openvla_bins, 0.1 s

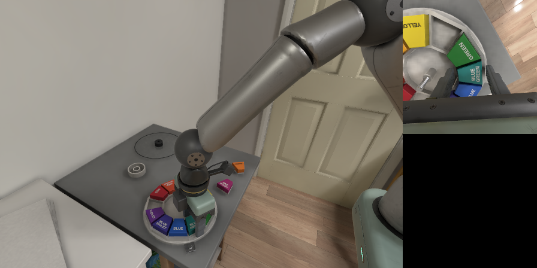R -21 221 509, -3 86 51, 51 45 -73, 54. Base. Camera 1302, 3 -86 -51

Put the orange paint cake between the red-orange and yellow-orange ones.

129 121 124 128 128 128 126 128 128 128
